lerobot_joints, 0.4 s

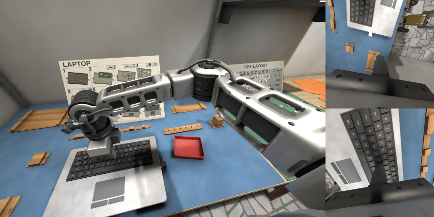R joints 91 1 -97 90 -90 83 4, 376 76 46, 0 0 -100, 100 -10 0, 0. L joints 126 79 -101 133 -68 103 -40, 289 289 195, 0 0 -100, -100 9 0, 0. Torso joints 299. Base. Head -17 39. Camera 122 -25 422, 74 -23 -63, -29 -96 0
{"right_j1.pos": 90.5, "right_j2.pos": 1.2, "right_j3.pos": -97.4, "right_j4.pos": 89.8, "right_j5.pos": -89.5, "right_j6.pos": 82.7, "right_j7.pos": 4.1, "right_grip.pos": 0, "left_j1.pos": 125.6, "left_j2.pos": 78.5, "left_j3.pos": -101.0, "left_j4.pos": 132.7, "left_j5.pos": -68.5, "left_j6.pos": 102.7, "left_j7.pos": -39.5, "left_grip.pos": 0, "t1.pos": 299.3, "forward.pos": 0.0, "left.pos": 0.0, "turn_left.pos": 0.0, "pan.pos": -17.1, "tilt.pos": 39.0}

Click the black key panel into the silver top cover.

{"right_j1.pos": 91.6, "right_j2.pos": 1.3, "right_j3.pos": -96.3, "right_j4.pos": 90.0, "right_j5.pos": -88.5, "right_j6.pos": 83.8, "right_j7.pos": 3.6, "right_grip.pos": 0, "left_j1.pos": 125.7, "left_j2.pos": 78.5, "left_j3.pos": -101.0, "left_j4.pos": 132.6, "left_j5.pos": -68.4, "left_j6.pos": 102.7, "left_j7.pos": -39.5, "left_grip.pos": 0, "t1.pos": 299.4, "forward.pos": 0.0, "left.pos": -0.1, "turn_left.pos": 0.0, "pan.pos": -17.0, "tilt.pos": 39.0}
